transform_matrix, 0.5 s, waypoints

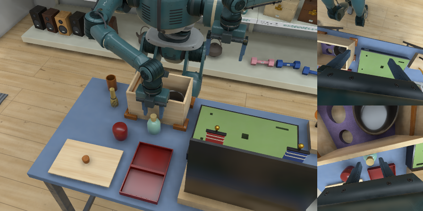R 501 86 865, 1 0 -100, -2 100 0, 50. L 280 290 1022, 0 0 -100, 0 100 0, 110. Base. Camera 1157 332 1666, -64 -22 -74, -31 95 -2
right matrix: -1.000 -0.016 0.006 0.501 -0.016 1.000 -0.001 0.086 -0.006 -0.002 -1.000 0.865; gripper: 0.050
left matrix: -1.000 0.000 0.000 0.280 0.000 1.000 0.000 0.290 0.000 0.000 -1.000 1.022; gripper: 0.110
base: 0.000 0.000 0.000

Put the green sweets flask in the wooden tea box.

right matrix: -1.000 -0.017 0.008 0.501 -0.017 1.000 -0.003 0.086 -0.008 -0.003 -1.000 0.847; gripper: 0.052
